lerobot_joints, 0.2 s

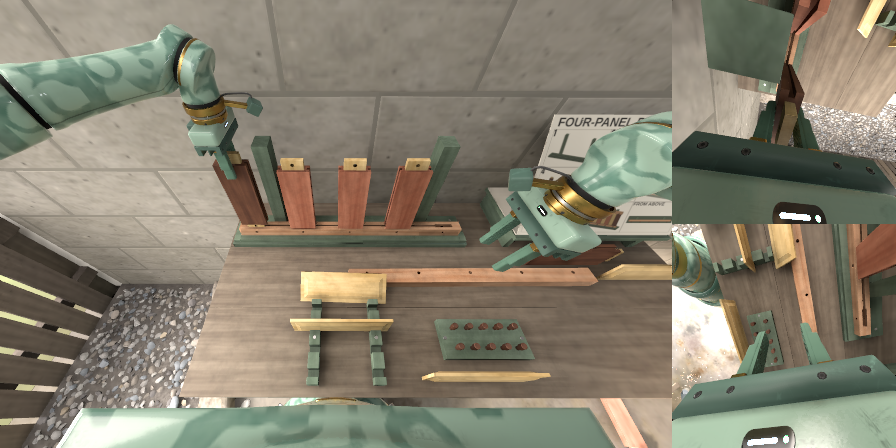R joints 90 79 -82 129 -108 94 -70, 361 -285 248, 0 28 -96, 100 0 0, 46. L joints 104 36 -97 77 -118 108 -84, 571 236 266, 0 0 -100, -100 1 0, 24. Torso joints 330. Base. Head 0 51. Camera 145 0 600, 62 0 -78, 0 -100 0
{"right_j1.pos": 89.8, "right_j2.pos": 79.4, "right_j3.pos": -82.3, "right_j4.pos": 128.6, "right_j5.pos": -108.1, "right_j6.pos": 94.4, "right_j7.pos": -70.2, "right_grip.pos": 42, "left_j1.pos": 104.2, "left_j2.pos": 35.9, "left_j3.pos": -97.0, "left_j4.pos": 77.0, "left_j5.pos": -118.3, "left_j6.pos": 107.6, "left_j7.pos": -84.1, "left_grip.pos": 22, "t1.pos": 330.3, "forward.pos": 0.0, "left.pos": 0.0, "turn_left.pos": 0.0, "pan.pos": -0.1, "tilt.pos": 51.5}

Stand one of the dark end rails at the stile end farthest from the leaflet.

{"right_j1.pos": 89.8, "right_j2.pos": 79.4, "right_j3.pos": -82.3, "right_j4.pos": 128.6, "right_j5.pos": -108.1, "right_j6.pos": 94.4, "right_j7.pos": -70.2, "right_grip.pos": 42, "left_j1.pos": 103.7, "left_j2.pos": 36.2, "left_j3.pos": -96.9, "left_j4.pos": 77.4, "left_j5.pos": -118.4, "left_j6.pos": 106.9, "left_j7.pos": -83.6, "left_grip.pos": 0, "t1.pos": 330.4, "forward.pos": 0.0, "left.pos": 0.2, "turn_left.pos": 0.0, "pan.pos": -0.2, "tilt.pos": 51.3}
